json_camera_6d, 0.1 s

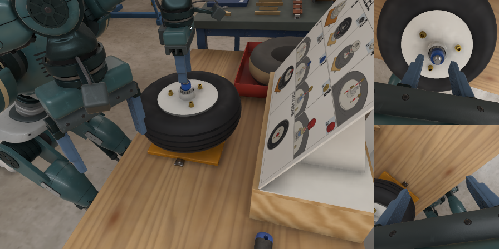R -116 29 405, 11 75 65, -73 50 -46, 97. L -6 -127 640, 10 75 65, -18 66 -73, 44. Base. Camera 529, -10 -75 -65
{"right": {"position": [-0.116, 0.029, 0.405], "rotation": [0.672, 0.426, -0.605, -0.732, 0.502, -0.461], "gripper": 0.097}, "left": {"position": [-0.006, -0.127, 0.640], "rotation": [0.979, 0.043, -0.197, -0.176, 0.657, -0.733], "gripper": 0.044}, "base": [0.000, 0.000, 0.000]}

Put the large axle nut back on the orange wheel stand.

{"right": {"position": [-0.117, 0.029, 0.405], "rotation": [0.672, 0.425, -0.606, -0.732, 0.502, -0.461], "gripper": 0.097}, "left": {"position": [0.004, -0.166, 0.645], "rotation": [0.993, -0.026, -0.119, -0.073, 0.658, -0.750], "gripper": 0.044}, "base": [0.000, 0.000, 0.000]}
